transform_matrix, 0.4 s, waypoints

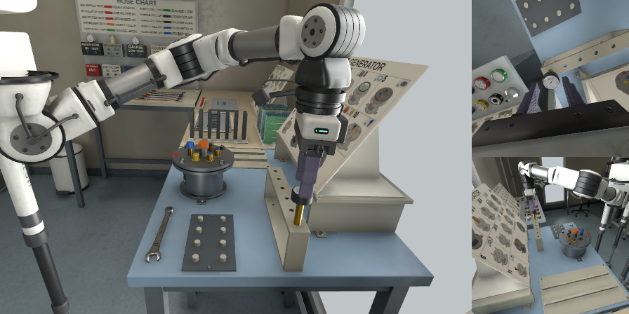R 708 -239 1029, 0 1 -100, 38 92 1, 46. Camera 485 -579 1237, 26 88 -40, 96 -26 5
matrix: -0.923 0.384 0.003 0.708 0.384 0.923 0.006 -0.239 -0.001 0.007 -1.000 1.029; gripper: 0.046

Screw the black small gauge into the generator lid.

matrix: -0.923 0.384 0.001 0.709 0.384 0.923 -0.002 -0.237 -0.001 -0.002 -1.000 1.010
